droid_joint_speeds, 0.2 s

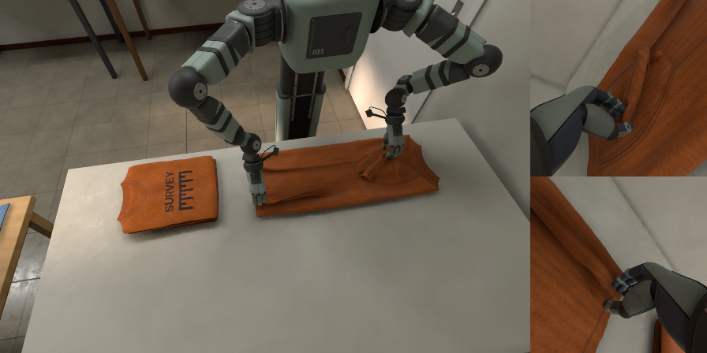R joints 93 43 12 119 -19 53 -57, 377 -261 807, 1 1 -100, 100 -2 1, 25, tips 12 21 105, 18 58 105, 4 58 105, -10 59 102. L joints 69 51 14 131 -74 57 -116, 276 245 817, 0 0 -100, -100 0 0, 21, tips 12 -22 105, 17 -56 105, 4 -56 105, -11 -56 102. Torso joints 823. Base. Camera 862 -318 1701, -53 8 -84, 17 98 -2

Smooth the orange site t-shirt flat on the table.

[-0.02, 0.00, -0.02, 0.03, -0.08, 0.03, -0.06, 0.46, 0.000, -0.029, 0.000, 0.000, 0.027, 0.000, 0.000, 0.026, 0.000, 0.000, 0.025, 0.000, -0.16, 0.12, 0.18, 0.01, 0.01, -0.05, -0.16, 0.50, -0.001, 0.033, -0.001, 0.000, -0.030, -0.001, 0.000, -0.032, -0.001, 0.000, -0.033, 0.000, -0.001, 0.000, 0.000, 0.00]
